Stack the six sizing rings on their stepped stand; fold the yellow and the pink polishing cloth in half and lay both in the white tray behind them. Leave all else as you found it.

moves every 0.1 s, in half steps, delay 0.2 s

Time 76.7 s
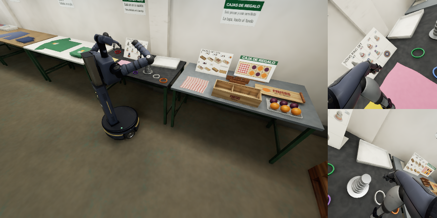C543 R437678672500600500575500566096t515488623i521606624m504606625r487607622l472604602e462648589 L336680745500600500425500434096t515512623i521394624m504394625r487393622l472396602e258684715

hold
R500496500 L500496500
R500488500e500488500 L500488500e500488500
R500474500e500474500 L500474500e500474500
R499462498e500462500 L499462498e500464500
R499454498e500456500 L499454498e500454500
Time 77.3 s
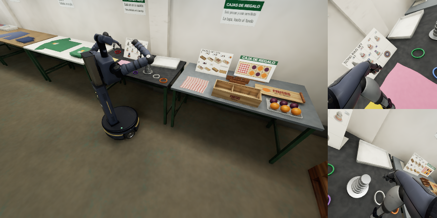C543 R437676672500600500575500566096t515488623i521606624m504606625r487607622l472604602e462647589 L336678745500600500425500434096t515512623i521394624m504394625r487393622l472396602e258682716

R500446500e498450501 L500444500e501446502
R500446500e498450501 L500446500e501448502
R500452500e500454500 L500454500e500454500
R500454500e500456500 L500456500e500456500
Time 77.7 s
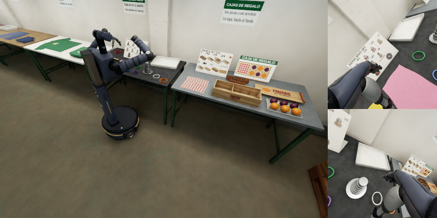C543 R437664672500600500575500566096t515488623i521606624m504606625r487607622l472604602e461635589 L336666745500600500425500434096t515512623i521394624m504394625r487393622l472396602e258670716

R500458500e500458500 L500458500e500458500
R500460500e500458500 L500458500e500458500
R500460500e500458500 L502458499e500458500
R500458500e500458500 L502458499e500458500
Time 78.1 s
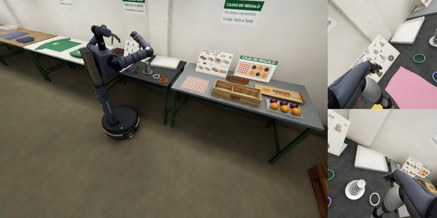C543 R437655672500600500575500566096t515488623i521606624m504606625r487607622l472604602e461626589 L336657745500600500425500434096t515512623i521394624m504394625r487393622l472396602e258661716

R499458498e500460500 L499460498e500460500
R499460498e500462500 L499462498e500462500
R500464500e500462500 L500464500e500464500
R500462500e500460500 L500460500e500460500
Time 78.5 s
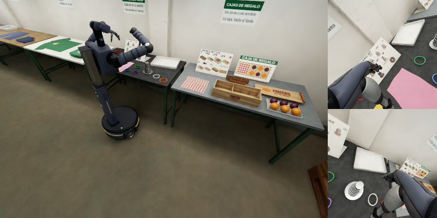C543 R437647672500600500575500566096t515488623i521606624m504606625r487607622l472604602e461619589 L336649745500600500425500434096t515512623i521394624m504394625r487393622l472396602e258654716

R502460499e500460500 L500458500e500460500
R502462499e502460499 L500462500e500462500
R500470500e502464499 L500470500e501470497
R500482500e502476499 L500482500e499480498
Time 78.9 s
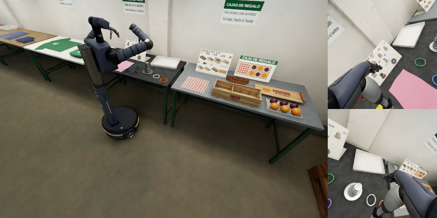C543 R437639672500600500575500566096t515488623i521606624m504606625r487607622l472604602e461611589 L336641745500600500425500434096t515512623i521394624m504394625r487393622l472396602e258646716

hold
hold
R500498500
hold
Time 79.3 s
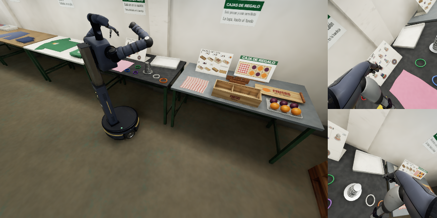C543 R437636672500600500575500566096t515488623i521606624m504606625r487607622l472604602e462606588 L336638745500600500425500434096t515512623i521394624m504394625r487393622l472396602e258641715

hold
B500500501
B500500507
B500500518
B501500529
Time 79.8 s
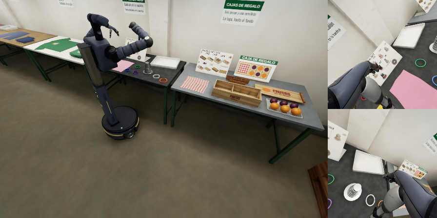C543 R437636672500600500575500566096t515488623i521606624m504606625r487607622l472604602e461606589 L335638745500600500425500434096t515512623i521394624m504394625r487393622l472396602e258641715

R497498502 L496500500 B501500539
B501500548
R497500502 L497500499 B501500557
B501500564
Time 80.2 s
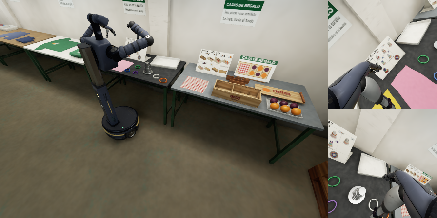C543 R430636682500600500569500573096t515488623i521606624m504606625r487607622l472604602e462605598 L322638744500600500431500427096t515512623i521394624m504394625r487393622l472396602e249641710

B501500570
L497500499 B501500574
B502500578
B502500581
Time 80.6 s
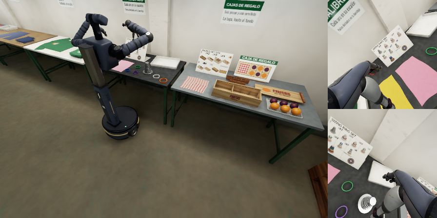C543 R413636699500600500553500585096t515488623i521606624m504606625r487607622l472604602e460605623 L294638739500600500447500415096t515512623i521394624m504394625r487393622l472396602e231642692

B501500582
B501500582
R499498498 B502500580
B502500576
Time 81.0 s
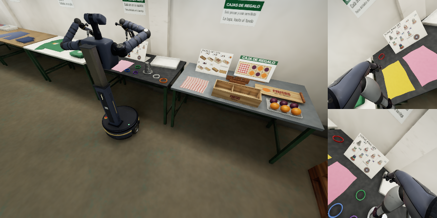C543 R387636715500600500532500595096t515488623i521606624m504606625r487607622l472604602e452605652 L262638727500600500468500405096t515512623i521394624m504394625r487393622l472396602e212642666

B501500571
B501500566
B501500559
L502498499 B501500551
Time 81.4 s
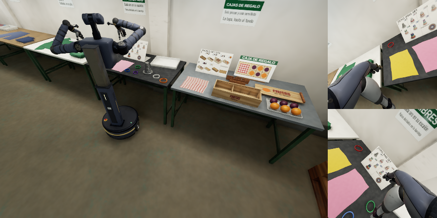C543 R361636725500600500510500599096t515488623i521606624m504606625r487607622l472604602e437605678 L237638708500600500490500401096t515512623i521394624m504394625r487393622l472396602e201642637

R503500498 B501500542
R504500500 B501500532
L504498502 B500500521
B500500511
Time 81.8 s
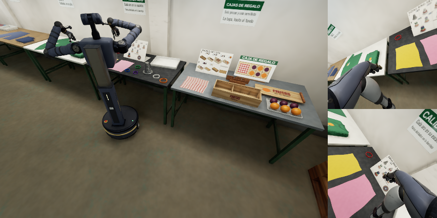C543 R341636727500600500495500600096t515488623i521606624m504606625r487607622l472604602e422605695 L221638692500600500505500400096t515512623i521394624m504394625r487393622l472396602e197642613

R504500500 B503500504
L503500501 B511500504
B521500509
B531500515
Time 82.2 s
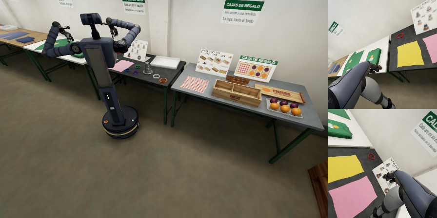C543 R339635728500600500493500600096t515488623i521606624m504606625r487607622l472604602e420605697 L220638690500600500507500400096t515512623i521394624m504394625r487393622l472396602e196641611

B540501519
B549501523
R497500502 L497500502 B556501526
L498500501 B562502528
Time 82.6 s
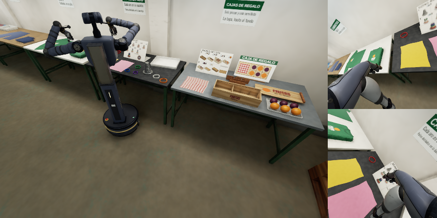C543 R332636742500600500488500599096t515488623i521606624m504606625r487607622l472604602e416606712 L215638699500600500512500401096t515512623i521394624m504394625r487393622l472396602e195641617

B566502531
B569502531
B569502531
B568502532
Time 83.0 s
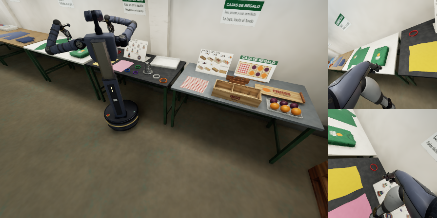C543 R317636768500600500479500598096t515488623i521606624m504606625r487607622l472604602e403605744 L204638715500600500521500402096t515512623i521394624m504394625r487393622l472396602e191642631

B565502530
B561502528
B556502525
B548501521
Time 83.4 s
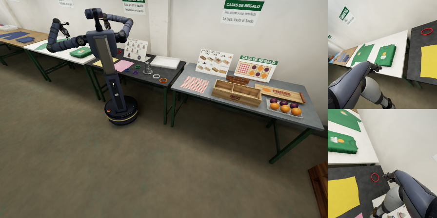C543 R298636795500600500470500596096t515488623i521606624m504606625r487607622l472604602e386605779 L190638731500600500530500404096t515512623i521394624m504394625r487393622l472396602e186641646

B539501516
R504498495 B530501513
B520500509
L504498495 B509500503
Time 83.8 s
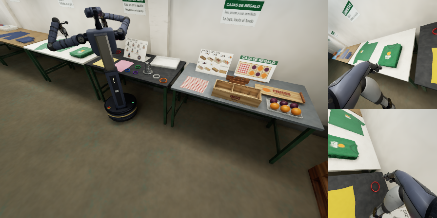C543 R284636812500600500465500593096t515488623i521606624m504606625r487607622l472604602e372605802 L180638742500600500535500406096t515512623i521394624m504394625r487393622l472396602e181641657

hold
hold
hold
L498500501
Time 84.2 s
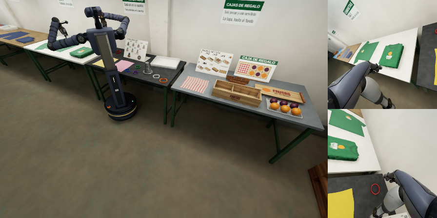C543 R282636814500600500464500593096t515488623i521606624m504606625r487607622l472604602e368605808 L179638743500600500536500407096t515512623i521394624m504394625r487393622l472396602e179641660

hold
hold
hold
hold
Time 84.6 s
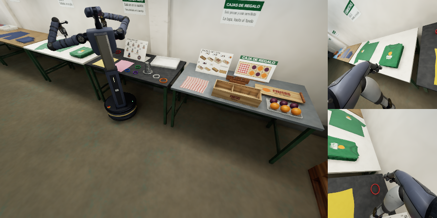C543 R281636814500600500464500593096t515488623i521606624m504606625r487607622l472604602e368605808 L178638743500600500536500407096t515512623i521394624m504394625r487393622l472396602e179641660

hold
R496502498497500502500
R490506492493502507500
R483510485484502512500e501508502
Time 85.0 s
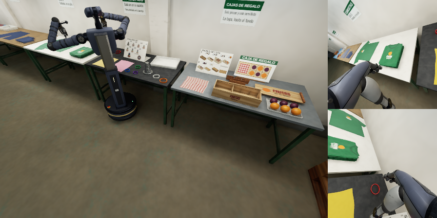C543 R282636814500600500464500593096t515488623i521606624m504606625r487607622l472604602e368605808 L179638743500600500536500407096t515512623i521394624m504394625r487393622l472396602e179641660

R476514477476504518500e502512503
R471514469467508523500e502514503
R464512461460510527500e503522505
R458510456452514533500e506526506
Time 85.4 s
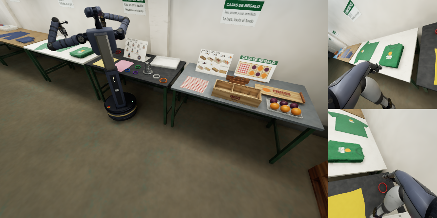C543 R277638809489598486465510593096t515488623i521606624m504606625r487607622l472604602e368607809 L179638743500600500536500407096t515512623i521394624m504394625r487393622l472396602e179641660

R453502452442518536500e506530506
R450492446432522538500e506534506
R447480446421526540500e506540506
R448464450411532539500e506544506
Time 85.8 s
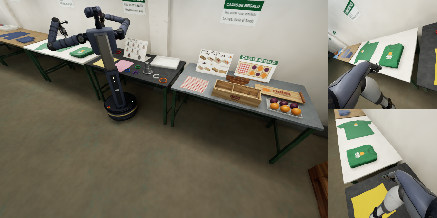C543 R265638796460576449471542586096t515488623i521606624m504606625r487607622l472604602e369614810 L179638743500600500536500407096t515512623i521394624m504394625r487393622l472396602e179641660

R449448461401536538500e512544504
R455432477390540536500e511546503
R460420499381542532500e510550501
R468414527371544527500e512554500
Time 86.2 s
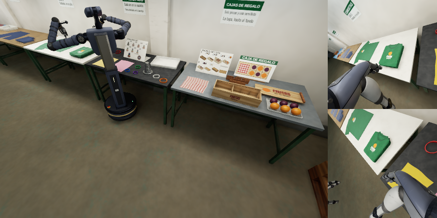C543 R254628787433525430472579555096t515488623i521606624m504606625r487607622l472604602e370621811 L179638743500600500536500407096t515512623i521394624m504394625r487393622l472396602e179641660

R478416559361544526500e515556498
R490424589352542524500e516560495
R503442621346538521500e515560493
R516466646340536523500e515558490
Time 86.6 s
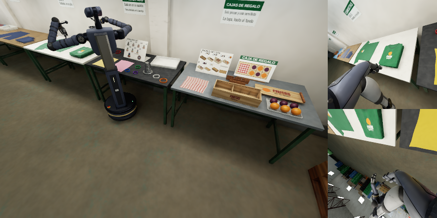C543 R247607796417455468460589477096t515488623i521606624m504606625r487607622l472604602e372631811 L179638743500600500536500407096t515512623i521394624m504394625r487393622l472396602e179641660

R528500664336534525500e516560488
R540526669338532528500
R550536662353532533500
R555526647374536537500
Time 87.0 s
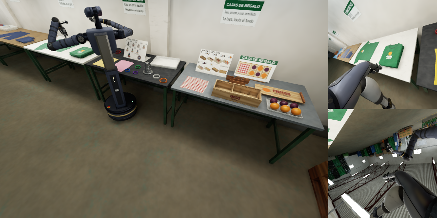C543 R252604836431461560434500425096t515488623i521606624m504606625r487607622l472604602e376645809 L179638743500600500536500407096t515512623i521394624m504394625r487393622l472396602e180641660

R558516629391538538500
R560518611403538537500
R561530597407538537500e491504501
R560544580411536535500e494500501
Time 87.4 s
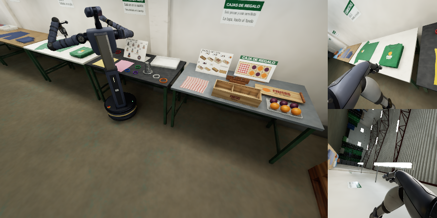C543 R264610863452505588429439465096t515488623i521606624m504606625r487607622l472604602e376648808 L179638743500600500536500407096t515512623i521394624m504394625r487393622l472396602e180641660

R559552564415536534500e494500501
R558562547419536532500e491504501
R552564531421534528500e491502501
R548566517426532525500e494500501
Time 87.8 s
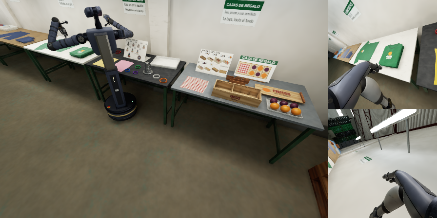C543 R277622878467551579447420530096t515488623i521606624m504606625r487607622l472604602e375649808 L179638743500600500536500407096t515512623i521394624m504394625r487393622l472396602e179641660

R543562504431530522500e494498501
R539558494436530519500e494498501
R532554487441528516500e491500501
R528548480448524511500e496500500
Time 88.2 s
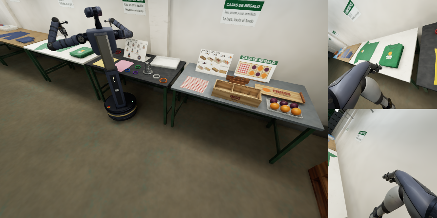C543 R287637880470581550473443577096t515488623i521606624m504606625r487607622l472604602e374650808 L179638743500600500536500407096t515512623i521394624m504394625r487393622l472396602e179641660

R526540477454522510500
R524532478459520507500
R518528477465516505500
R515522479472512504500
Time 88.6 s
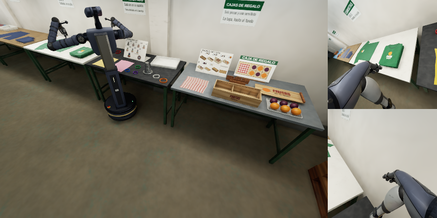C543 R293648874468593520495477597096t515488623i521606624m504606625r487607622l472604602e372650808 L179638743500600500536500407096t515512623i521394624m504394625r487393622l472396602e179641660

R510516482478510502500
R509512487484508501500
R506506491488504500500
hold
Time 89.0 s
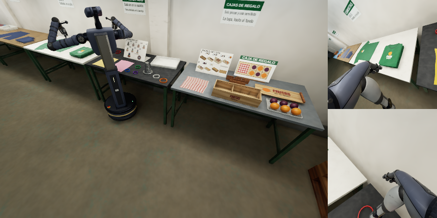C543 R295652870467594507503493600096t515488623i521606624m504606625r487607622l472604602e372650808 L179638743500600500536500407096t515512623i521394624m504394625r487393622l472396602e179641660

hold
R500500500
Rt500499500i500502500
Rt500492497i500509496m500505498r500502499l500501500
Rt499485492i500517490m500511493r500509495l499505497
Rt502479486i500520486m500520486r500516490l499511492
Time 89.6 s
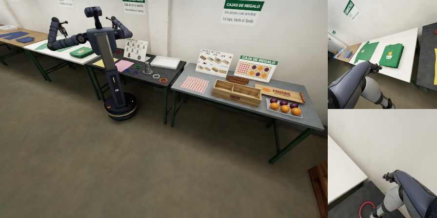C543 R296652869467594504504497600096t515488623i521606624m504606625r487607622l472604602e371650808 L179638743500600500536500407096t515512623i521394624m504394625r487393622l472396602e179641660

Rt501483486i500517487m500515488r500517488l498518484
Rt501490490i500510489m500510492l499514487
Rt498496495m500507494r500507494
Rt499498498r500506495
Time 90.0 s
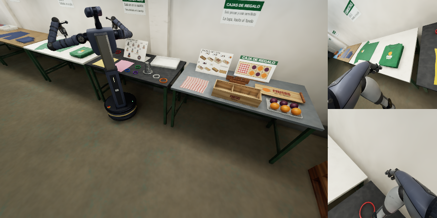C543 R296652869467594504504497600096t516468611i521624613m504623614r487621613l471614595e371650808 L179638743500600500536500407096t515512623i521394624m504394625r487393622l472396602e179641660

Rt499500500i500500501m500501499r500502498l500502498
R500518500t500507507i500491508m500489509r500489508l502491509e508504497
R500546500t500512510i500488510l502489510
R500572500t500511509i500486510m500489509r500488509
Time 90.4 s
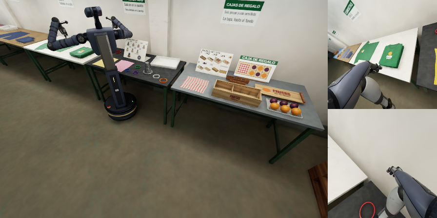C543 R296652869467594504504497600096t515464606i521629607m504630608r487629606l470622587e371650808 L179638743500600500536500407096t515512623i521394624m504394625r487393622l472396602e179641660

R500588500t500510506i500494504m500495504r500496503
R501592502i500494503m500495503r500496503
R503594501t500504502i500497502m500496502
R502594499501502502500t500500501i500500501m500499500
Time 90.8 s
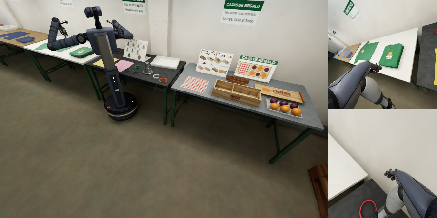C543 R296666869467594504503497600096t515476616i521616618m504617619r487616616l472611597e374657805 L179638743500600500536500407096t515512623i521394624m504394625r487393622l472396602e180641660

R500594500t500501500i500495502m500497501e513536480
R500594500t500495498i500499501m500499501
R500592500t500502500i500498501m500501500
R500594500t500511503i500495502m500499500
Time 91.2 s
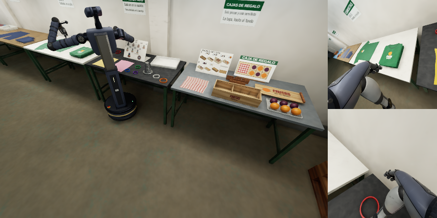C543 R296688870467594505504496600096t515480619i521612620m504614620r487614618l472611597e377667800 L179638743500600500536500407096t515512623i521394624m504394625r487393622l472396602e180641660

R500594500t500503501i500500499m500500501
R500594500t500504502i500498501m500497502
R500592500t500495499i500504499m500500501
R502578499e494522487
